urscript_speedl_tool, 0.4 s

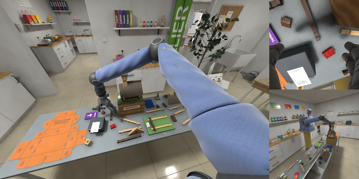R -249 659 523, 2 100 -1, 96 -2 -26, 146, tips 0 -85 177, 15 83 178, -15 84 178. Base. Camera 777, 0 61 79, 100 0 0

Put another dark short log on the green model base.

speedl(in_tool([0.110, -0.248, 0.013, 0.00, -0.01, -0.56]), a=5)
rq_move(11)
set_thumb([0.000, 0.000, 0.000])
set_index([0.000, 0.000, 0.000])
set_middle([0.000, 0.000, 0.000])
set_base([0.000, 0.000, 0.000])
